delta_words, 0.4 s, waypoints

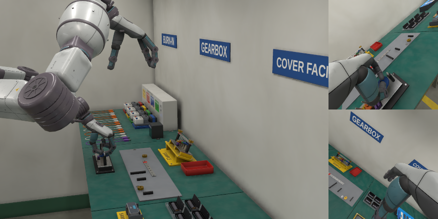R -115 153 1408, 0 100 0, 94 0 34, 119, tips 21 -14 152, 30 130 154, 6 130 155. L -295 621 1831, 3 100 -4, -99 3 12, 0, tips 24 -42 133, 27 -70 136, 9 -56 79. Base. Camera 691, -1 22 98, 100 2 0

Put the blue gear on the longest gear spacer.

R right 0 L down 5 close 1t501496498i501504498m500501499 B500500500
